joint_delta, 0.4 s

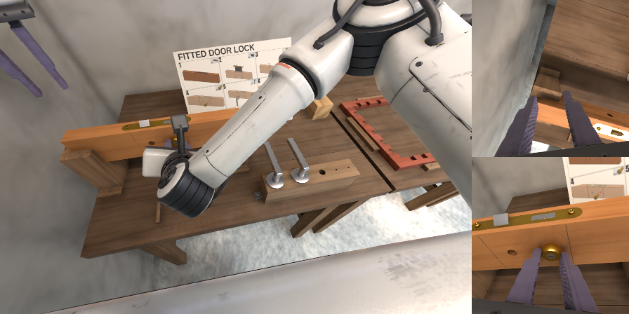R joints 104 -3 -118 115 -146 81 146, 477 93 156, 82 22 -53, 3 -94 -35, 29. L joints 123 34 -122 56 119 -95 43, 570 337 298, 0 0 -100, 46 -89 0, 38. Torso joints 358. Base. Head -10 53. Camera 142 -12 519, 59 -10 -80, -17 -99 0

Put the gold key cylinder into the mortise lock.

R500501500504499502501513 B500500500
